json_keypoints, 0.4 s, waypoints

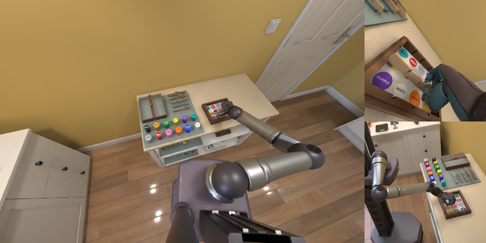R 591 -149 35, 23 -22 -95, 95 28 16, 0, tips 14 39 106, 19 53 110, 6 45 62, -10 43 56, -22 42 51. Base. Camera 11 154 813, 51 2 -86, 4 -100 0
{"arm": {"points": [563.5, -122.6, 148.4, 581.5, -151.9, 33.0, 600.4, -146.3, 36.3], "thumb": [14.3, 39.5, 105.5], "index": [19.1, 52.9, 110.0], "middle": [6.4, 45.3, 62.3], "ring": [-9.8, 43.0, 56.2], "little": [-21.7, 41.6, 51.0]}, "base": [0.0, 0.0, 0.000]}

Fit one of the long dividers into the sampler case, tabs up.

{"arm": {"points": [563.3, -123.2, 147.7, 577.3, -153.8, 31.7, 604.2, -145.8, 36.3], "thumb": [15.2, 28.4, 106.4], "index": [18.1, 65.9, 109.4], "middle": [6.3, 44.3, 65.3], "ring": [-9.8, 42.0, 58.2], "little": [-21.0, 40.7, 51.7]}, "base": [-0.1, -0.1, 0.000]}
